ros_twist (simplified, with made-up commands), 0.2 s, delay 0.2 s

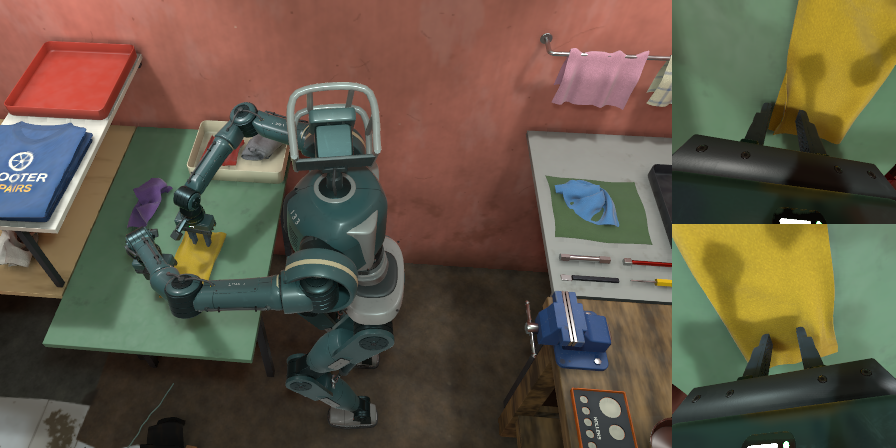R 467 -114 814, 0 0 -100, 99 -14 0, 35. L 536 51 826, -9 0 -100, -99 7 9, 36. Base. Camera -60 918 2274, 6 -61 -79, -100 -8 -1

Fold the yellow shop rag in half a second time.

right_twist: {linear: {x: 0.020, y: -0.004, z: 0.000}, angular: {x: 0.00, y: 0.00, z: 0.00}}
right_gripper: {position: 0.049}
left_twist: {linear: {x: 0.000, y: 0.000, z: 0.000}, angular: {x: 0.00, y: 0.00, z: 0.00}}
left_gripper: {position: 0.036}
cmd_vel: {linear: {x: 0.000, y: 0.000}, angular: {z: 0.00}}
